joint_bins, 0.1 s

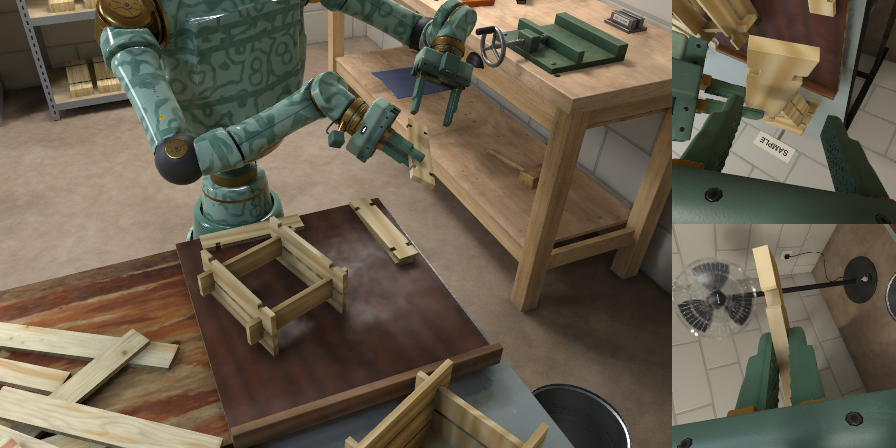R joints 64 16 -70 104 28 -83 -18, 586 34 241, 86 31 -41, -30 -34 -89, 9. L joints 49 45 -31 112 104 -83 35, 522 151 269, 38 -69 -62, 64 68 -36, 61. Torso joints 341. Base. Camera 1219 -737 856, -59 53 -61, 67 74 0

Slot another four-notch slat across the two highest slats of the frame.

128 130 136 128 149 106 132 1 124 130 128 136 119 131 134 141 128 128 128 128
